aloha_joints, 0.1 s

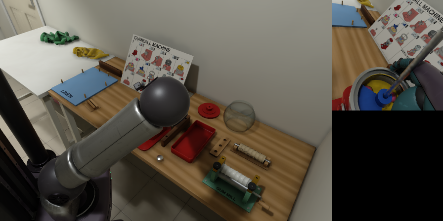R joints 3 48 61 104 -8 23 -36, 335 413 162, -23 10 -97, 11 99 8, 96, tips 15 -20 119, 21 113 119, 5 111 124, -13 106 122, -28 104 103. Torso joints 686. Base. Camera 264 -356 823, 13 73 -67, 98 -18 0
[0.058, 0.845, 1.057, 1.823, -0.137, 0.396, -0.620, 1.00, 0.015, -0.020, 0.119, 0.021, 0.113, 0.119, 0.005, 0.111, 0.124, -0.013, 0.106, 0.122, -0.028, 0.104, 0.103, 0.686, 0.000, 0.000, 0.000]

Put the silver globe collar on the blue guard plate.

[0.051, 0.855, 1.047, 1.826, -0.143, 0.383, -0.623, 1.00, 0.015, -0.015, 0.120, 0.021, 0.108, 0.122, 0.005, 0.104, 0.126, -0.013, 0.104, 0.123, -0.028, 0.103, 0.102, 0.686, 0.000, 0.000, 0.000]
